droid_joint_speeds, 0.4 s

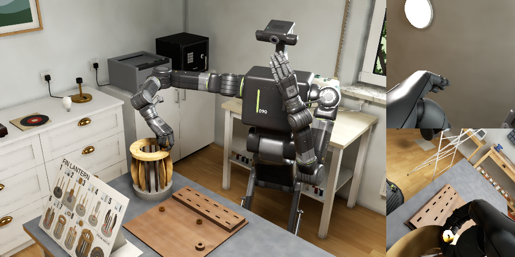R joints 110 84 -109 99 126 -75 -68, 367 -389 1080, 0 -1 -100, 20 98 -1, 17, tips 14 30 124, 24 61 126, 6 62 125, -9 40 58, -21 40 53. L joints 28 -2 -18 136 -60 25 -168, 221 38 1453, -58 -62 53, -65 -4 -76, 96, tips 15 12 123, 21 -106 124, 4 -106 125, -13 -107 122, -28 -104 102. Torso joints 382. Base. Camera 1669 294 1885, -83 -35 -44, -39 92 0

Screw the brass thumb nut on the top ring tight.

[-0.06, 0.42, 0.18, 0.76, -1.24, 0.61, 2.37, 0.98, 0.000, 0.000, 0.000, 0.000, 0.000, 0.000, 0.000, 0.000, 0.000, -0.001, 0.002, -0.002, -0.001, 0.002, -0.003, 0.01, 0.00, 0.00, 0.00, 0.00, -0.01, 0.01, 0.00, 0.000, 0.000, 0.000, 0.000, 0.000, 0.000, 0.000, 0.000, 0.000, 0.000, 0.000, 0.000, 0.000, 0.000, 0.000, -0.002, 0.000, 0.000, 0.000]
